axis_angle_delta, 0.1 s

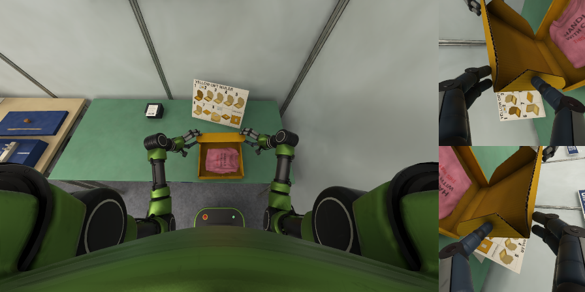R 526 -138 295, 49 81 -34, 14 31 94, 61, tips 0 -39 146, 12 39 147, -12 39 146. L 518 124 295, 53 -77 -34, -16 30 -94, 61, tips 0 39 146, 12 -39 147, -12 -38 147. Base. Head 0 62. Camera 97 0 993, 47 0 -88, 0 -100 0

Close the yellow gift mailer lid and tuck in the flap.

right position: -0.4 0.1 -0.2; rotation: -0.01 -0.92 0.38 1.3; gripper: 5.9; thumb: 0.0 0.0 0.0; index: 0.0 -0.2 0.0; middle: 0.0 0.0 0.0
left position: -0.4 -0.1 -0.2; rotation: 0.01 -0.92 -0.38 1.3; gripper: 6.0; thumb: 0.0 -0.1 0.0; index: 0.0 0.2 0.0; middle: 0.0 0.0 0.0
base: 0.0 0.0 0.0
